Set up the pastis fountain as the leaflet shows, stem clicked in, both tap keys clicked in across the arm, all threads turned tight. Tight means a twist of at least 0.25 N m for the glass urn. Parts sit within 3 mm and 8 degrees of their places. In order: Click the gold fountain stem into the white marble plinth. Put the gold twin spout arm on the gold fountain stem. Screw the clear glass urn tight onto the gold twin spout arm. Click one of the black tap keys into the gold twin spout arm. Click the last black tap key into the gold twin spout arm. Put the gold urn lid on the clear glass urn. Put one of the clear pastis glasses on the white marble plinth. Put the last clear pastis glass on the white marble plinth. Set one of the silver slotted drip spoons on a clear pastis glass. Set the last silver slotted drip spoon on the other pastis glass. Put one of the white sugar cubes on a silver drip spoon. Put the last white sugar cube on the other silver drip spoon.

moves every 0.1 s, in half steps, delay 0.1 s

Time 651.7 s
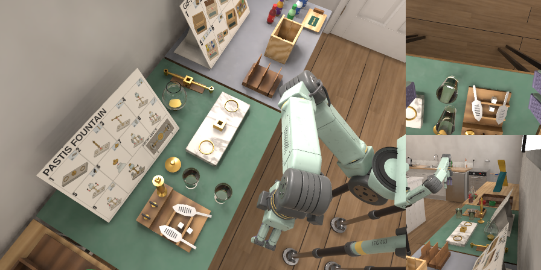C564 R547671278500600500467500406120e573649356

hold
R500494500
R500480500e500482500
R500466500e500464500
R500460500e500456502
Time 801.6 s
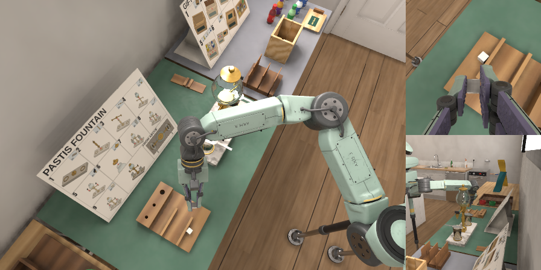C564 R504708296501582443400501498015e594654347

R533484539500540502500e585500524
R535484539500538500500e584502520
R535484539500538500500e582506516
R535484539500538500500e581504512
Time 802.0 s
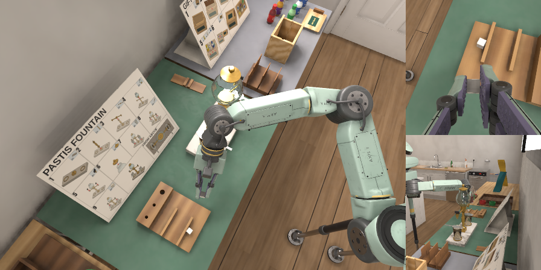C564 R511705304485582446404500527015e612654352

R537484542500540500500
R534486543500540500500e582494499
R533486541500538500500e576502498
R531486539500538500500e573498494
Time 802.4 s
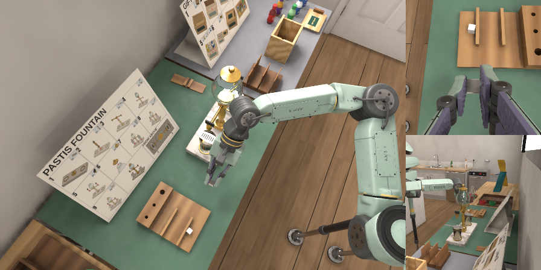C564 R518702313469582453415499553015e629654352

R529488538500540500500e569490489
R526488535500540502500e565500490
R524490535500540502500e560498487
R522492533500540500500e554498486
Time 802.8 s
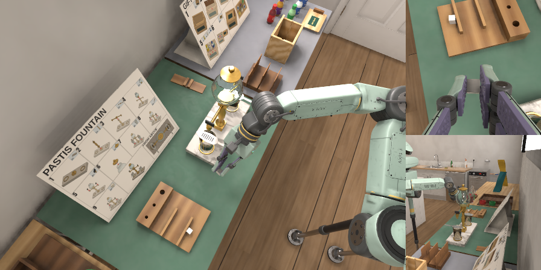C564 R524699321456582463434498575015e643653350

R520492532500538500500e545498486
R517494530500538502500e543504488
R515496527500540500500e537502489
R509496526500540500500e528502491
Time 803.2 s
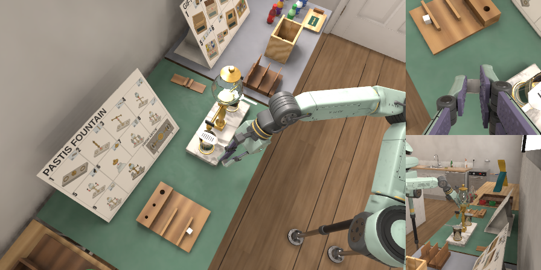C564 R529697327447582477458498591015e652653347

R503496527500540500500e518496493
R499498528500540502500e511500496
R493498527500538502500e500496498
R488500528500538500500e489496502
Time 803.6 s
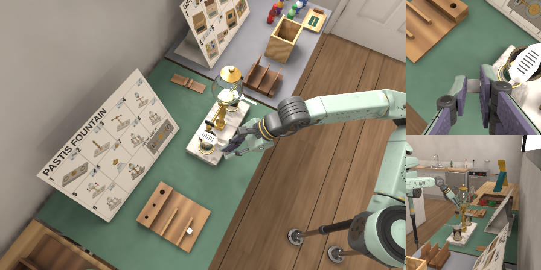C564 R529697333442581493486499599015e654653346

R482500531500540500500e481492504
R478502532500540502500e474496507
R476502532500540502500e468498510
R474500532500540500500e459504514
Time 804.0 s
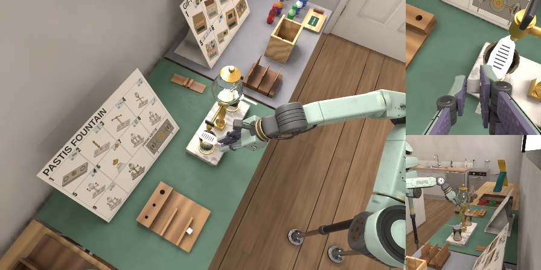C564 R525697340442581509514499599015e649652347

R469500533500542500500e450502515
R470502531500540500500e448508516
R472502527500532500500e454518518
R480502519500522500500
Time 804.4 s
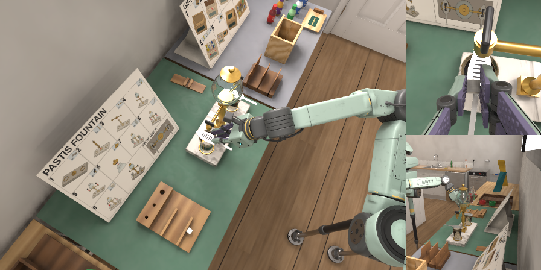C564 R519697346447581524541500591015e639654351

R490502510500512500500
R497500504
hold
hold
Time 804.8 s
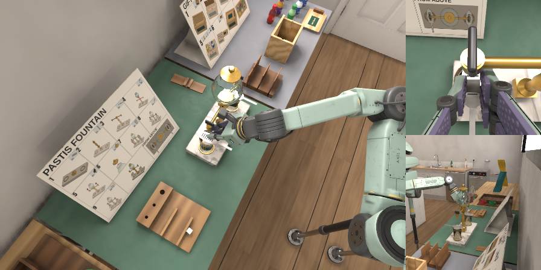C564 R517697348449581528548500588015e636654351

R496504501
R493510503
R491514506
R491516506
R491516504
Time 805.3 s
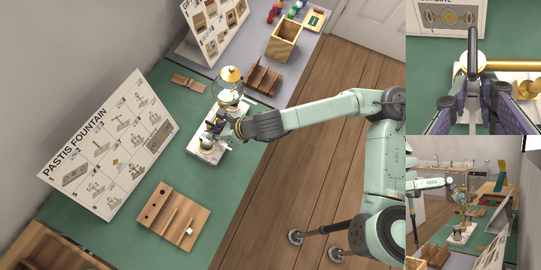C564 R516700349449581528548500588015e635655352

R493514503
R496508501
hold
hold
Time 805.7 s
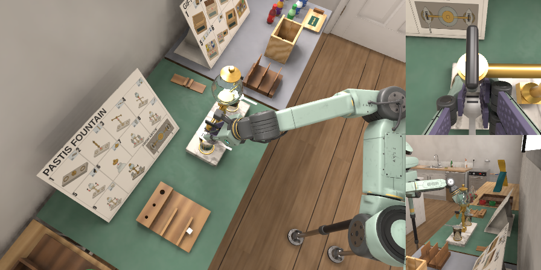C564 R514702350449581528548500588015e634656352

hold
R500500500500500500521
hold
hold
hold
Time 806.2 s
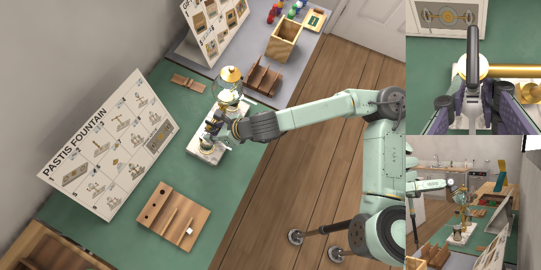C564 R514702350449581528548500588026e634656352

hold
hold
R504498499
R518488491
